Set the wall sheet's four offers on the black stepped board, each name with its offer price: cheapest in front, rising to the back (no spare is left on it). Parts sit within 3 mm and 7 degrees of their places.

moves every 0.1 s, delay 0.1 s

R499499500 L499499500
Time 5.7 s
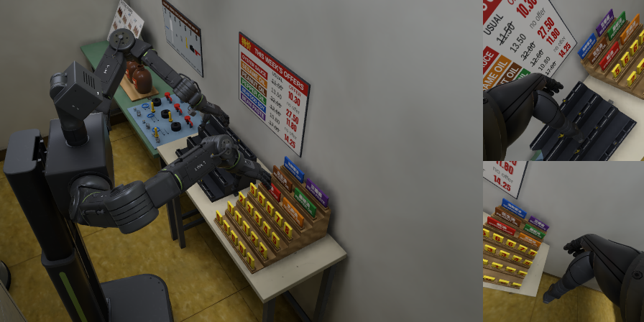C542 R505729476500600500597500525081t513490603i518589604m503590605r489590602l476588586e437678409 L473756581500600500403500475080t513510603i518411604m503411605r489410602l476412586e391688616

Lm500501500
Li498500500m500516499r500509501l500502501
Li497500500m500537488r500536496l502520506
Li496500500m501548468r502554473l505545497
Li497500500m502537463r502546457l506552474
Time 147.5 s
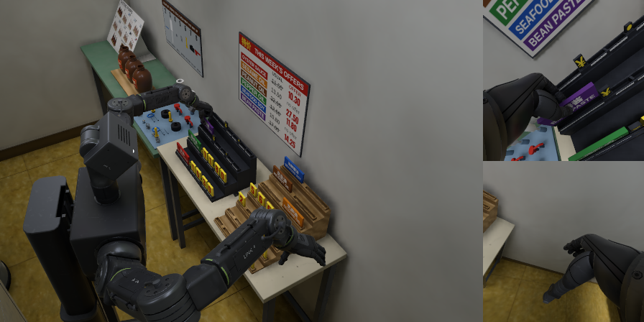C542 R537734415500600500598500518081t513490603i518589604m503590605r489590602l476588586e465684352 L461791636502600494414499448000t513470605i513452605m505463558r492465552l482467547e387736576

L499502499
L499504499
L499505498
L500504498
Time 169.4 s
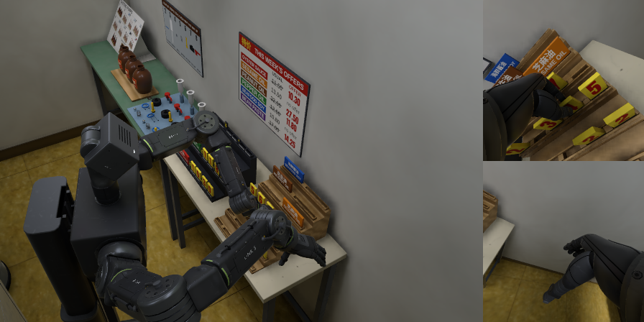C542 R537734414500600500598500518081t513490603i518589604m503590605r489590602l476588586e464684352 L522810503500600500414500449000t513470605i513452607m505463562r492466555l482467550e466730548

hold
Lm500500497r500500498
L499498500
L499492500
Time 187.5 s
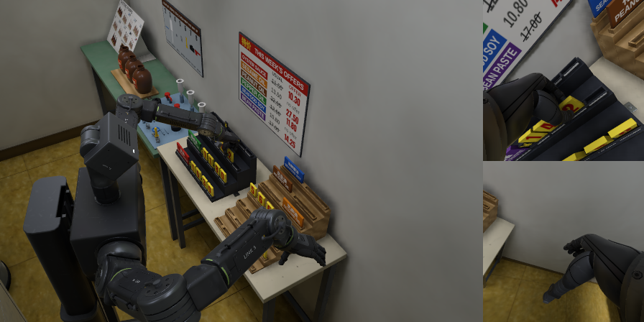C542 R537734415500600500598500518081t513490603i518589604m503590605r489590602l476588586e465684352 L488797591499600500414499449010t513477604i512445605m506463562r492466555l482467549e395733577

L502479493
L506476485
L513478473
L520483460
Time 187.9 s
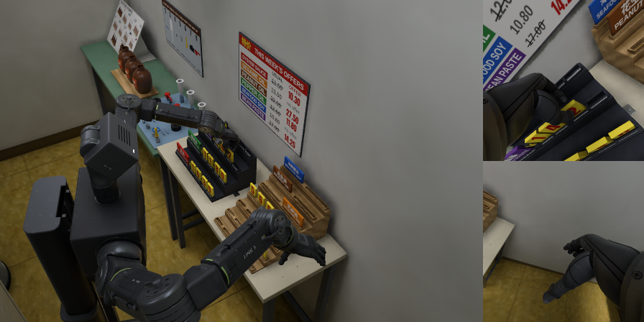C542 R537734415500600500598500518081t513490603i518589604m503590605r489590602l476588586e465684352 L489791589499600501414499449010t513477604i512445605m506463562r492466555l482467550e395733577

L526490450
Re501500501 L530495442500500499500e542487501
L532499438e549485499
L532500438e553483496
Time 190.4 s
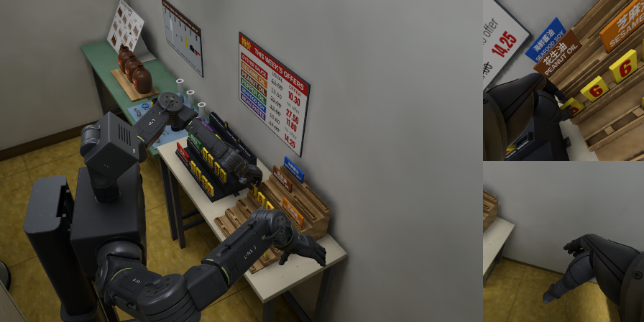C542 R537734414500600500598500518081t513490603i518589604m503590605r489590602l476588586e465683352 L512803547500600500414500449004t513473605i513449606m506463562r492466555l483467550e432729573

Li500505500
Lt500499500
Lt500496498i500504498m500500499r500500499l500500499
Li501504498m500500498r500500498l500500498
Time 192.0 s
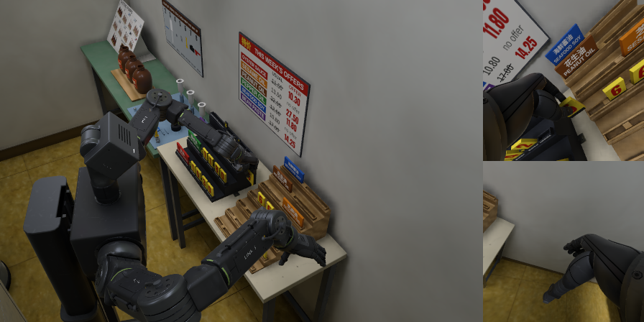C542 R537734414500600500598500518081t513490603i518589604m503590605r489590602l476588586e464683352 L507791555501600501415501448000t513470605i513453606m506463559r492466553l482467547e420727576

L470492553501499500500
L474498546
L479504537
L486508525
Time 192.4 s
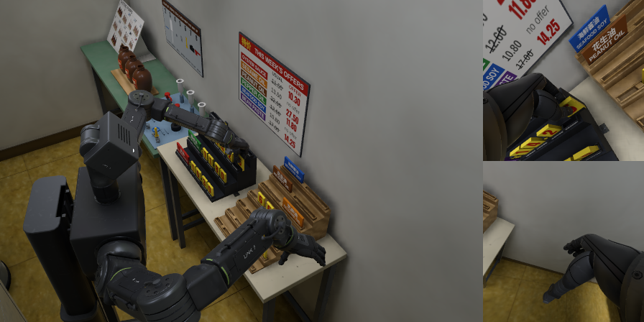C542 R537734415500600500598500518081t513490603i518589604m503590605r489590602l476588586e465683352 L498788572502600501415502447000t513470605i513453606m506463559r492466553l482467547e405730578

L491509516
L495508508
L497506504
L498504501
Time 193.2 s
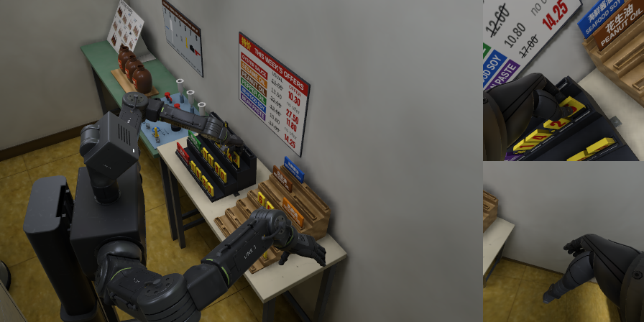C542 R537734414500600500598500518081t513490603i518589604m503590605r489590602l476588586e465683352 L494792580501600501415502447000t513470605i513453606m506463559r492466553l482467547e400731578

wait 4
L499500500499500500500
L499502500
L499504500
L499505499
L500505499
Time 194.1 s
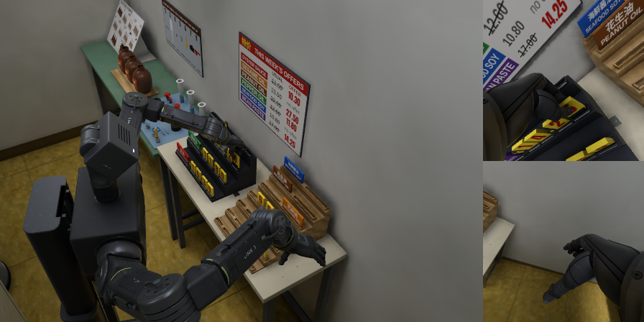C542 R537734414500600500598500518081t513490603i518589604m503590605r489590602l476588586e465683352 L494793580501600500415501447000t513470605i513453606m506463559r492466553l482467547e401731578

L500506499
L499506499
L499506499
L499506499
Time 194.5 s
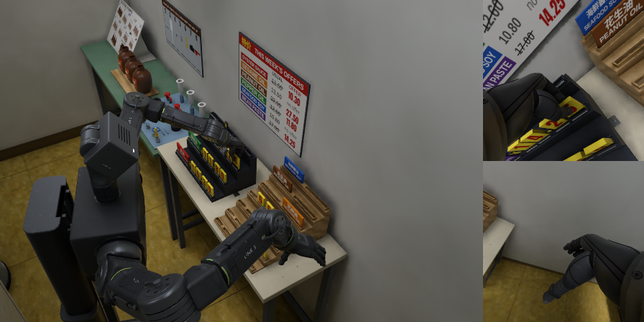C542 R537734414500600500598500518081t513490603i518589604m503590605r489590602l476588586e465683352 L495795580501600500415501447000t513470605i513453606m506463559r492466553l482467547e401731578

L499505499
hold
hold
hold
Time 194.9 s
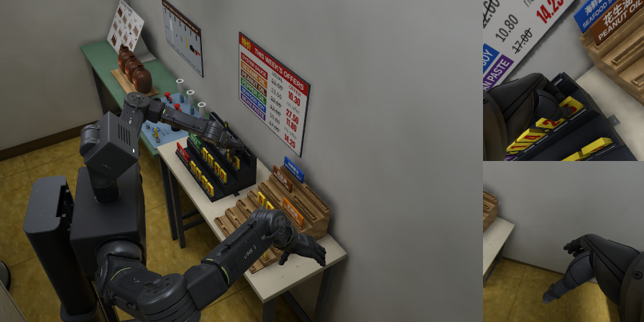C542 R537734414500600500598500518081t513490603i518589604m503590605r489590602l476588586e465683352 L495797580501600500415501447000t513470605i513453606m506463559r492466553l482467547e402731578

Lt500496499i501504499m500500499
L500499499t500499500i500502500m500500499
Lt500501500i500499500m500500501
Lt500501500m500500501
L499499500t500502500i500498500
Lt500502500i499497500
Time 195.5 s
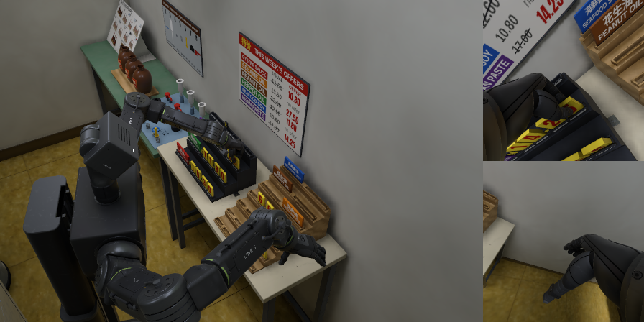C542 R537734414500600500598500518081t513490603i518589604m503590605r489590602l476588586e465683352 L495797580501600500415501447001t512471605i513452606m506463559r492466553l482467547e402731578

Lt500505500i499494500
Lt500505499i499493499m500500502r500500502l500500501
hold
hold
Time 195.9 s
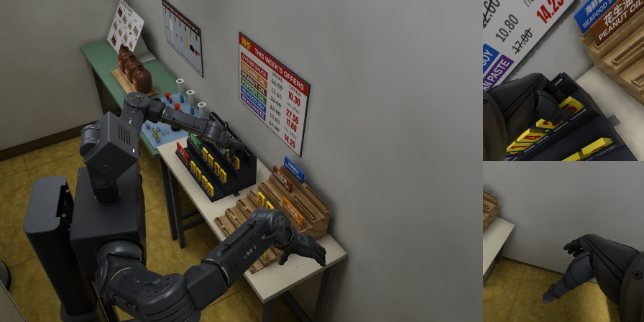C542 R537734414500600500598500518081t513490603i518589604m503590605r489590602l476588586e465683352 L495797580501600500415501447007t512475605i513447606m506463560r492466553l482467547e402731578

L499492499499500500500i500499500m499500501r500500502l500500502
L500485498498500499500
L504474496497501499500
L510468492497501498500m500500501
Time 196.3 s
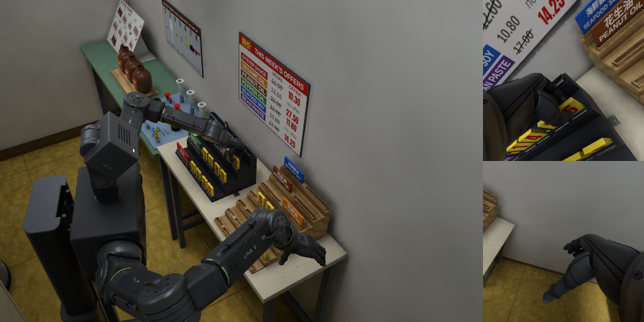C542 R537734415500600500598500518081t513490603i518589604m503590605r489590602l476588586e465683352 L495795580502600500415501447010t512477604i513444605m505463562r492466555l482467550e401731578

L523467484497501498500
Re500500501 L536470476497501498500e535485499
L548477468
L555483464497500499500
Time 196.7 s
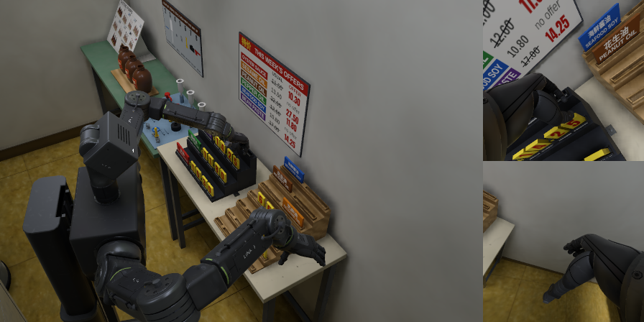C542 R537734415500600500598500518081t513490603i518589604m503590605r489590602l476588586e465683352 L501786576503600496415501448010t512477604i513444605m505463563r492466556l482467550e405729578

L558488461497500498500
L558492460497500498500
L557494461497501498500e561487480
L554496463497501498500e558489477
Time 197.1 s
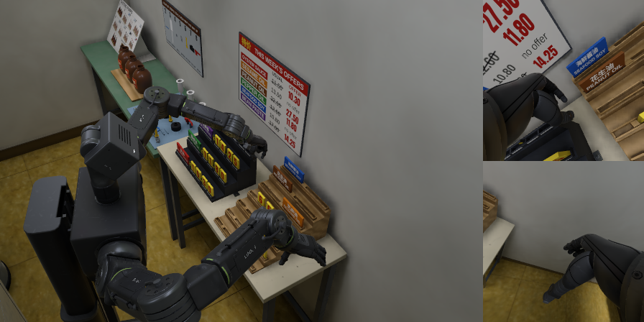C542 R537734414500600500598500518081t513490603i518589604m503590605r489590602l476588586e464683352 L519781565504600493415500448010t512477604i513444605m505463563r492466556l482467550e424724575

L547500467497501497500
L538504473497500497500
L526508481
L516510489
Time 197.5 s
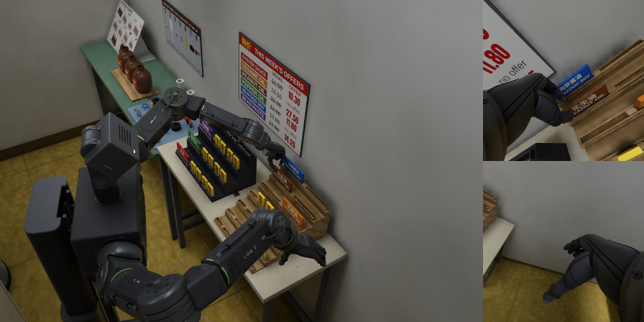C542 R537734414500600500598500518081t513490603i518589604m503590605r489590602l476588586e464683352 L535781554506599489414499449010t512477604i513444605m505463563r492466556l482467550e440721568

L508509494
L503507497
hold
hold
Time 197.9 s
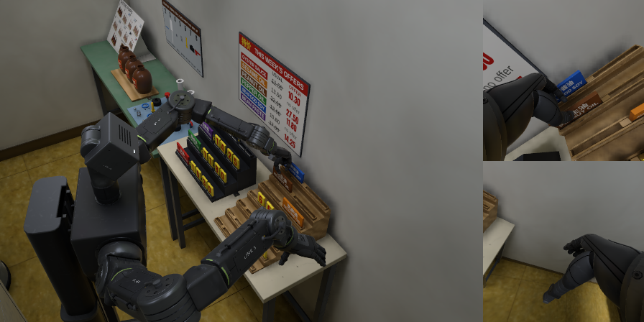C542 R537734414500600500598500518081t513490603i518589604m503590605r489590602l476588586e464683352 L539784551507599488414500449010t512477604i513444605m505463563r492466556l482467550e445722566

hold
L499500500
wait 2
L499504500
L499509500
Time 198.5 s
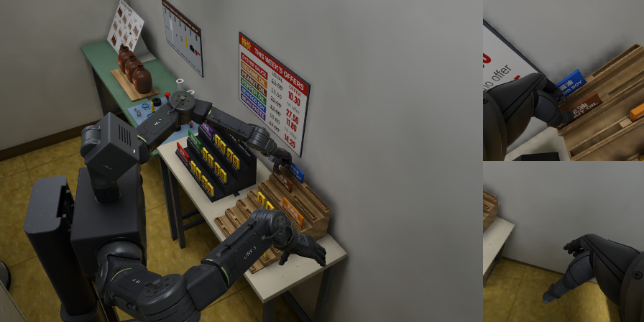C542 R537734414500600500598500518081t513490603i518589604m503590605r489590602l476588586e464684352 L539785551507599488414500449010t512477604i513444605m505463563r492466556l482467550e445723566

L499514500
L499516500t500498501i500503500
L499516499t500496501i500505500
L499513499i500506500
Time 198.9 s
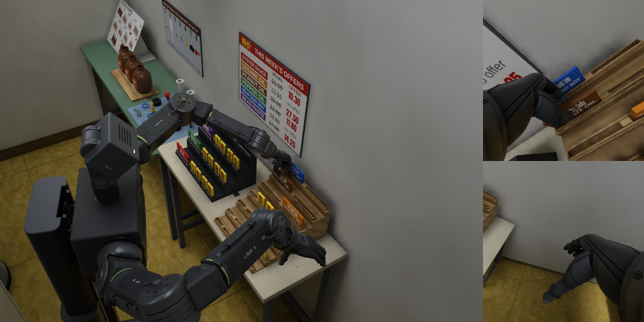C542 R537734414500600500598500518081t513490603i518589604m503590605r489590602l476588586e464684352 L539788551507599488414500449010t512477604i513445606m505463563r492466556l482467550e446724566

Lt501494500i501506500
L499504500t501494500i501506500
L499501500t500494500i501506500
Lt500494500i501506500
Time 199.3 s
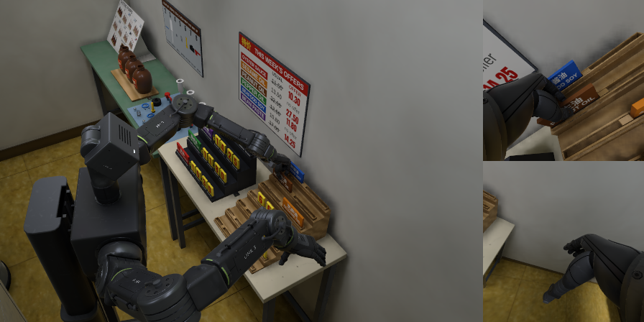C542 R537734414500600500598500518081t513490603i518589604m503590605r489590602l476588586e464684352 L539792551507599488414500449001t513471605i513452606m505463563r492466556l482467550e446726565

Lt500496498i501505498m500500499r500500499
Lt500496498i500505498m500500498r500500498l500500498
Li500504498m500500497
Li500502498r500500498
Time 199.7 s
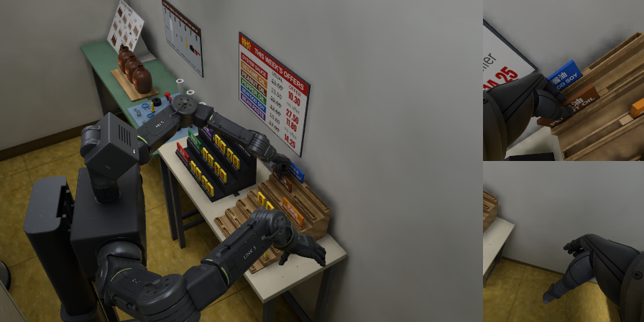C542 R537734414500600500598500518081t513490603i518589604m503590605r489590602l476588586e464684352 L539792551507599488414500449000t513471605i514455606m505463562r492466555l482467550e446726565

L499499499i500501499m500500498r499500498l500500499
L499493499
L499485500501500500500
L498471501
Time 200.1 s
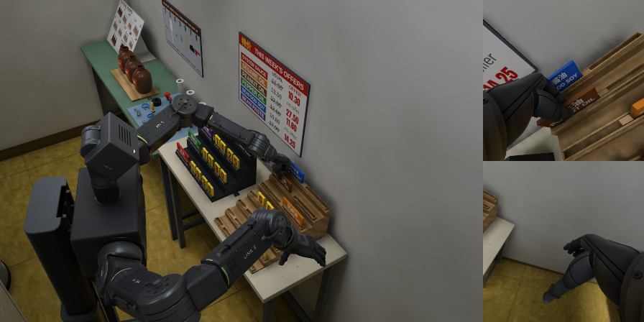C542 R537734414500600500598500518081t513490603i518589604m503590605r489590602l476588586e464684352 L539791551507599488414500449000t513472605i514455606m505463559r491466552l482467548e446726565

L496459502e494483502
L493447506501500501500e490478503
L490439512e484476505
L484436520501500501500e480477507
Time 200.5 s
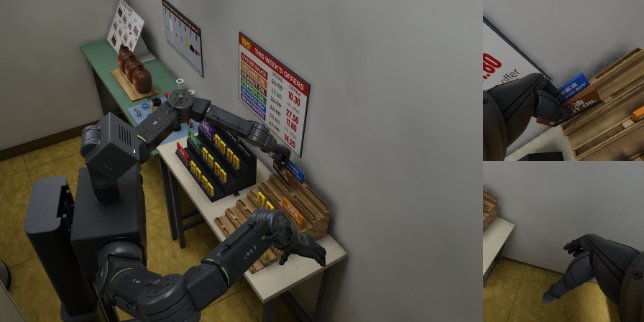C542 R537734414500600500598500518081t513490603i518589604m503590605r489590602l476588586e464684352 L538779552507599490414501449000t512472605i514455606m505463559r491466552l482467548e444721566

L479436527
L474441535501500500500
L470446541
L466452546501499501500t502494498i500501499m500500499r500499499l501499499
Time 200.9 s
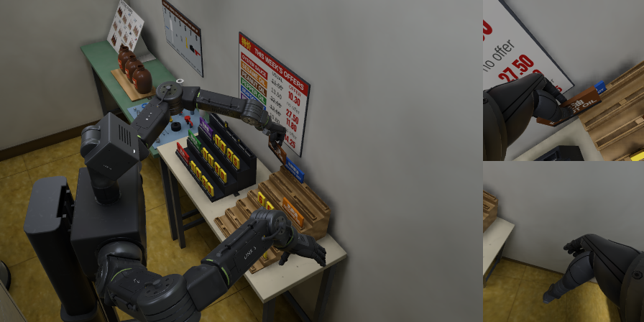C542 R537734414500600500598500518081t513490603i518589604m503590605r489590602l476588586e464684352 L532759561507599490414501449000t512472605i514455606m505463559r491466552l482467548e436715570

L463458550501499501500
L461464553
L459469555502500501500
L458473556
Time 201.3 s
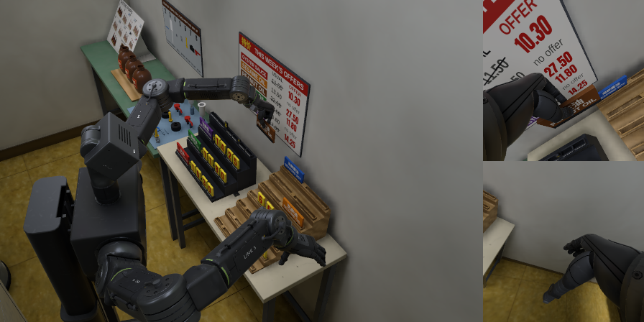C542 R537734414500600500598500518081t513490603i518589604m503590605r489590602l476588586e464684352 L521746577507599491415501448000t513472605i514455606m505463558r491466552l482466547e425715574

L458475557e472504506
L458479558
L458480558501499500500
L457483558502499500500
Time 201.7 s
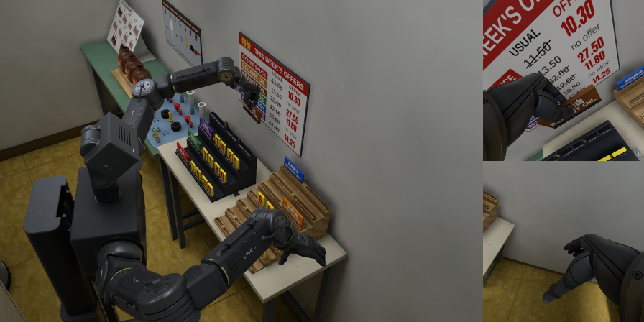C542 R537734415500600500598500518081t513490603i518589604m503590605r489590602l476588586e464683352 L508739595506600492414501448000t513472605i514455606m505463558r491465552l482466547e415717576

L457486559
L456492559
L456498559502500501500
L457507558
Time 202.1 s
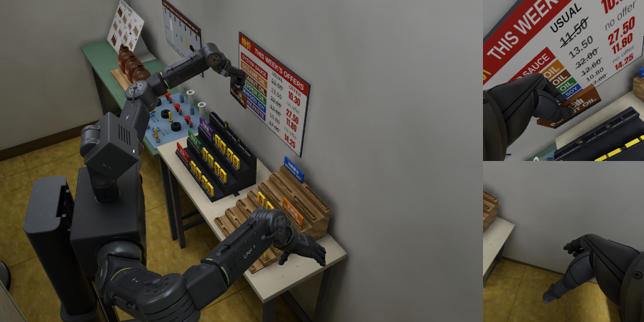C542 R537734415500600500598500518081t513490603i518589604m503590605r489590602l476588586e464683352 L495735615506600493415502448000t513472605i514455606m505463558r491465552l482466547e409719577

L459517556
L462530551
L466541546
L472552538
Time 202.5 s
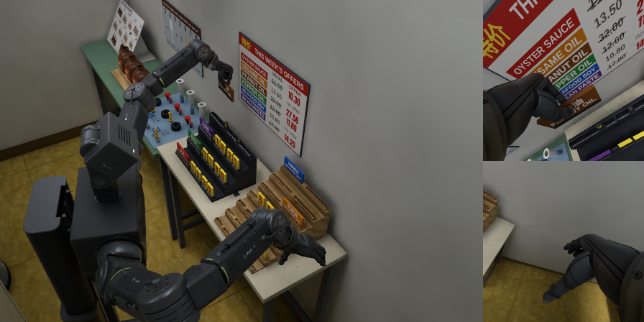C542 R537734415500600500598500518081t513490603i518589604m503590605r489590602l476588586e464683352 L483741632506600494415502448000t513472605i514456606m505463558r491465552l482466547e407721577

L477559530
L483564522
L487564515501499500500
L491557509
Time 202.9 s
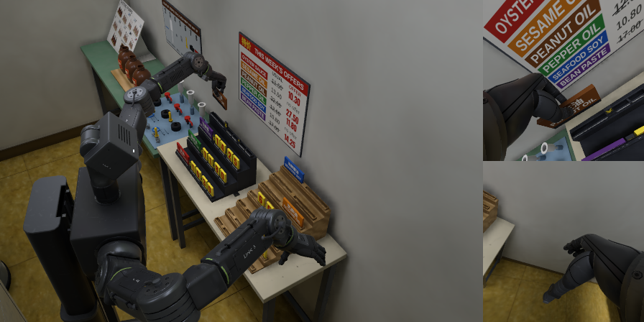C542 R537734415500600500598500518081t513490603i518589604m503590605r489590602l476588586e464683352 L476760642506600494415502448000t513472605i514456606m505463558r491465552l482466547e406726578

L494548504
L496536501
L498525500
L499516499
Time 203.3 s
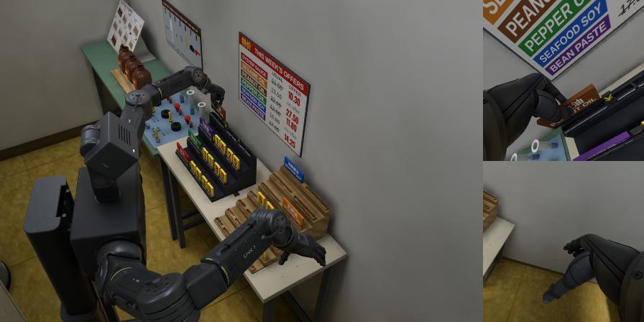C542 R537734415500600500598500518081t513490603i518589604m503590605r489590602l476588586e464683352 L475775644506600495415502447000t513472605i514455606m505463558r491465552l482466547e405729578

L499510499
hold
hold
hold
